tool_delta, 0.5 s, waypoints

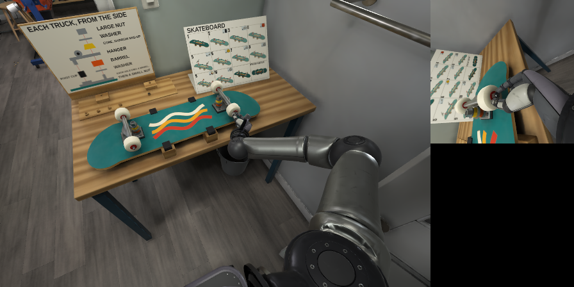R 84 532 558, -39 -1 92, 75 58 32, 6, tips 10 26 104, 13 51 106, 6 37 53, -8 36 47. Base. Head -25 52. Camera 635, 0 79 62, 100 0 0

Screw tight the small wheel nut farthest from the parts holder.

R501501500500500399508t502495500i499507499m500499507r500498508 B500500500
